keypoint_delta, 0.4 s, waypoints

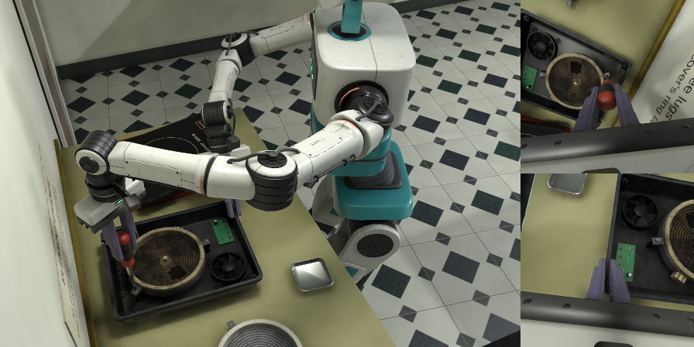R -64 980 922, 16 87 -47, -94 0 -34, 8. L -278 835 682, 0 100 0, -60 0 -80, 27. Base. Camera 1035, 0 68 74, 100 0 0

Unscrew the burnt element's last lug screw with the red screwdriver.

R500500500500500500509500502 L500495500509499534492499466 B500500500
